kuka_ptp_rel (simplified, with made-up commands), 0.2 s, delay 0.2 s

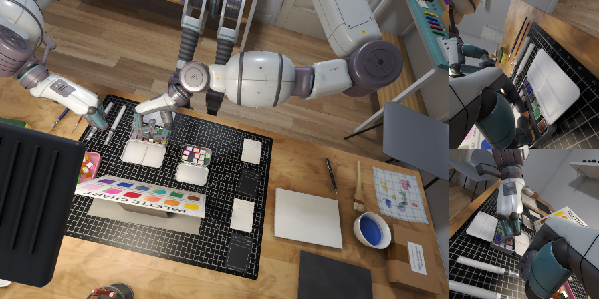R joints 58 48 -35 106 90 -65 -47, 647 -163 64, 4 20 -98, 20 96 21, 0, tips 30 54 100, 26 60 154, 8 54 93. L joints 95 42 -100 121 18 -43 11, 630 -25 20, 59 5 -81, -11 99 -2, 1, tips 24 -42 134, 27 -70 136, 9 -55 79. Torso joints 422. Base. Camera 948 177 654, -49 5 -87, -21 96 17

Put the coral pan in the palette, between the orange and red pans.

L: GRIP(4.2)
L: SET_thumb({thumb_x -0.1, thumb_y 1.2, thumb_z 0.1})
L: SET_index({index_x -0.9, index_y -2.3, index_z -0.2})
